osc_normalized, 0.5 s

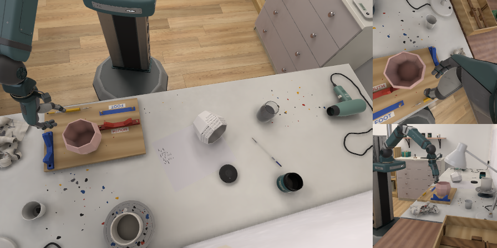R 662 -73 159, -32 39 -86, 67 -55 -50, 44, tips 15 17 124, 21 76 125, 4 76 125. Base. Camera 959 308 891, -40 9 -91, -5 99 12

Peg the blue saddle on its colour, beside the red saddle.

[0.189, -0.297, -0.225, 0.072, 0.196, -0.499, 0.09, 0.000, 0.000, 0.000, 0.000, 0.000, 0.000, 0.000, 0.000, 0.000, 0.000, 0.000, 0.000]
